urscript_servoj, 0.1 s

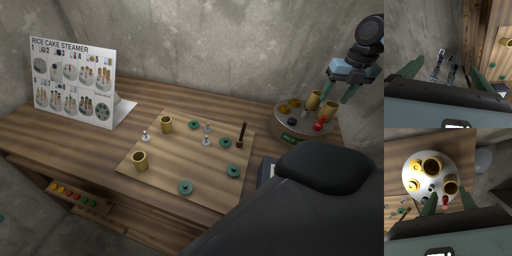R joints 90 103 -68 82 95 -88 31, 300 -716 175, 0 0 -100, -77 -64 0, 52. L joints 141 44 -93 123 114 -92 96, 376 163 291, 0 0 -100, 28 -96 0, 110. Torso joints 425. Base. Head -36 45. Camera 169 -48 536, 57 -42 -71, -59 -81 0
servoj([1.5656, 1.7938, -1.1868, 1.4298, 1.6661, -1.5374, 0.5353]) # right
rq_move(135) # right
servoj([2.4612, 0.7600, -1.6223, 2.1459, 1.9977, -1.6124, 1.6681]) # left
rq_move(0) # left
set_torso([0.425])
set_base([0.000, 0.000, 0.0000])
set_head([-0.6295, 0.7864])

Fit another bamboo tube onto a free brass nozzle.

servoj([1.5700, 1.7562, -1.1191, 1.5041, 1.6431, -1.5998, 0.6482]) # right
set_base([0.000, 0.000, -0.0001])
